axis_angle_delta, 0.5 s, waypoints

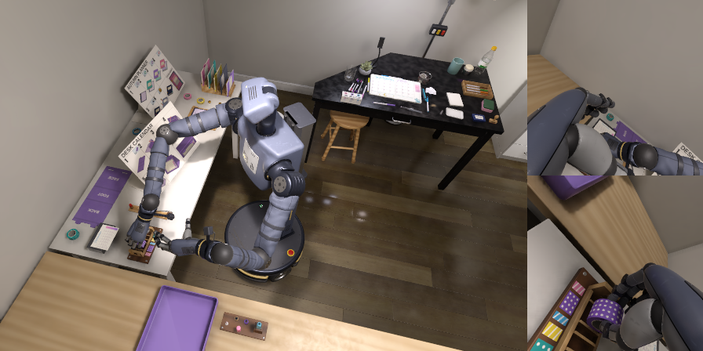R 677 5 855, 26 -18 -95, 65 76 3, 25, tips 16 28 124, 21 68 126, 3 68 125, -12 62 122, -28 64 110. L 531 188 1184, 2 -95 -31, -100 -1 -4, 96, tips 15 12 123, 21 -106 124, 4 -106 125, -13 -107 122, -28 -104 102. Base. Camera 547 785 2264, -31 -49 -81, -87 49 4

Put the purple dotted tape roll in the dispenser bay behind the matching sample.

right position: -0.2 -0.3 0.1; rotation: 0.76 -0.65 0.09 6.4; gripper: 1.1; thumb: 0.1 0.5 -0.1; index: 0.0 -0.6 -0.2; middle: 0.1 -0.3 -0.1; little: 0.0 0.0 0.0
left position: 0.0 0.0 0.0
base: 0.0 0.0 0.0
